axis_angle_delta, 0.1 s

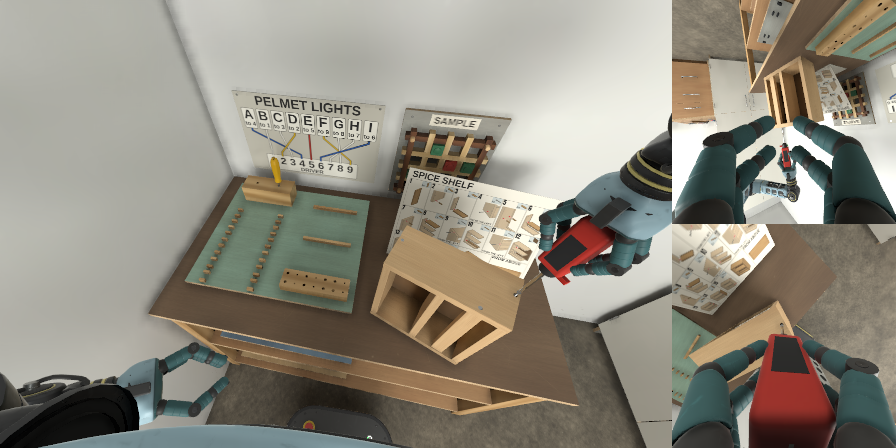R 388 -306 463, -3 -2 -100, -80 -60 3, 33, tips 20 -23 129, 19 27 130, -19 23 130, -19 -25 131. L 179 220 293, 42 -81 -41, 91 39 17, 18, tips 19 17 131, 19 -17 131, -19 -17 131, -19 16 131. Base. Head 8 52. Camera 124 12 806, 61 8 -79, 14 -99 0

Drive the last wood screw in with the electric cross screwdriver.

right position: 0.1 0.0 -0.5; rotation: 0.43 0.88 -0.19 0.4; gripper: 1.8; thumb: -0.1 3.7 -2.2; index: 0.0 -5.5 -4.2; middle: 0.0 -5.2 -4.1; ring: 0.0 5.4 -4.4
left position: 0.1 -0.1 0.0; rotation: -0.18 0.98 -0.01 0.1; thumb: 0.0 0.0 0.0; index: 0.0 0.0 0.0; middle: 0.0 0.0 0.0; ring: 0.0 0.0 0.0
base: 0.0 0.0 0.0
